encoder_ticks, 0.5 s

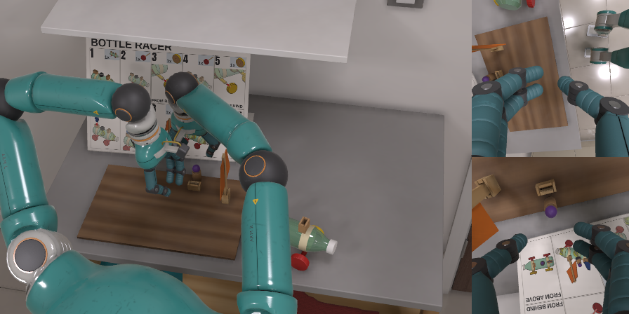R joints 144 14 -93 50 -71 82 151, 574 160 121, 21 5 -98, -7 100 3, 53, tips 0 -35 146, 12 34 146, -12 34 147. L joints 151 75 -73 123 -52 88 -95, 353 94 245, 10 -18 -98, -99 0 -11, 16, tips 0 17 145, 12 -16 146, -12 -16 146. Torso joints 346. Camera -494 -503 1362, 62 32 -71, 43 -90 -3
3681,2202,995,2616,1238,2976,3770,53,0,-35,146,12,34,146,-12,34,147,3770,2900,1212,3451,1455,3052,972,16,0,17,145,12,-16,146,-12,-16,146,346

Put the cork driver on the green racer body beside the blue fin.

3647,2205,976,2667,1214,2928,3808,15,0,-16,143,12,17,145,-12,17,145,3771,2900,1212,3451,1455,3052,972,17,0,17,145,12,-16,146,-12,-16,147,346
